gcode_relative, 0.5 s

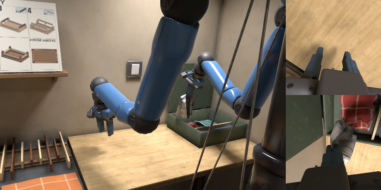R 575 -217 227, 44 3 -90, -88 -20 -44, 3. L 544 247 97, 10 -17 -98, -88 -47 -1, 45. Base. Camera -424 577 549, 85 -45 -26, -45 -89 5

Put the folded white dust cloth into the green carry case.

T1 G91 G1 X18.9 Y-50.3 Z-6.6 A3.3 B0.3 C-9.0 S0.8
